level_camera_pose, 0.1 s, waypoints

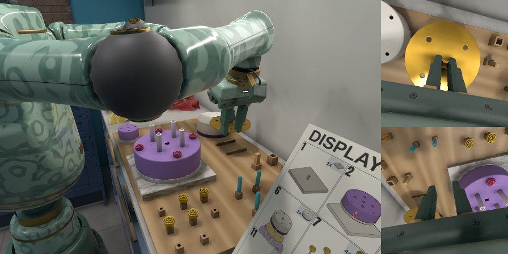R 93 238 532, -8 98 18, -91 1 -41, 28. L 128 297 756, 32 94 14, 41 0 -91, 11. Base. Camera 431, 0 40 91, 100 1 0
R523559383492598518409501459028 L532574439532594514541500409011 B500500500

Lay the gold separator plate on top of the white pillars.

L531567437531594514540500408000
